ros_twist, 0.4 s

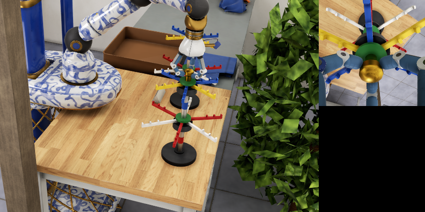R 556 -174 363, -1 -1 -100, 1 -100 1, 29, tips 0 -24 132, 19 10 132, -19 11 132. Base. Camera 773 -1548 1132, -19 82 -55, 96 27 7

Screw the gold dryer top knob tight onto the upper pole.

twist: {linear: {x: -0.001, y: -0.002, z: 0.000}, angular: {x: -0.02, y: -0.03, z: -2.09}}
gripper: {position: 0.014}
thumb: {thumb_x: 0.000, thumb_y: 0.000, thumb_z: 0.000}
index: {index_x: 0.001, index_y: 0.003, index_z: 0.002}
middle: {middle_x: 0.000, middle_y: 0.000, middle_z: 0.000}
cmd_vel: {linear: {x: 0.000, y: 0.000}, angular: {z: 0.000}}
